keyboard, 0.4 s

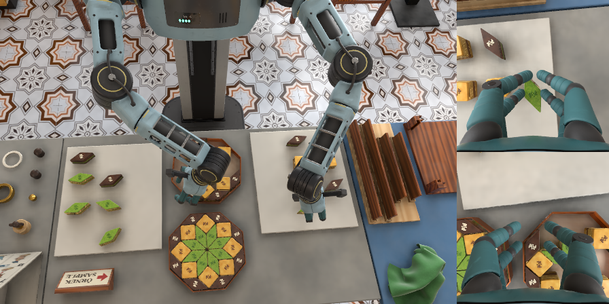R -78 977 312, -39 92 0, 3 1 100, 35, tips 19 -26 131, 19 25 131, -19 26 131, -19 -26 131. L 314 967 262, 39 92 -1, -2 0 -100, 5, tips 19 13 128, 19 -8 127, -19 -20 131, -19 20 131. Base. Camera 1808, 5 91 41, 100 -6 0

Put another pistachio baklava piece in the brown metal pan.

R> a74 r5 w12 q1 L> a83 r5 w32 e13 x1
